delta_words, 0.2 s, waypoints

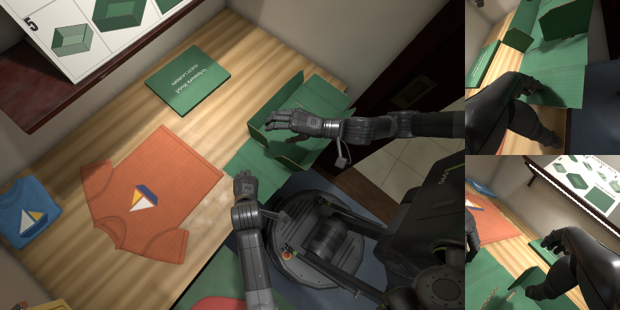R 187 709 343, -53 84 14, -81 -54 22, 77, tips 15 1 124, 21 92 125, 4 95 125, -13 93 122, -28 96 107. L 102 840 183, 0 100 1, -13 1 -99, 93, tips 15 7 124, 21 -101 126, 4 -101 125, -13 -102 122, -27 -100 105. Base. Camera 857, 6 93 36, 100 -6 0

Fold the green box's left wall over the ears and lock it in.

R right 24 down 6 away 26 tipnear 1 tipright 5 close 20t500511500i500488500m500488500r500488500l501491502 L down 8 near 3 tipnear 2 close 1t500500500i500501500m499503501r500500500l500498500 B500500500
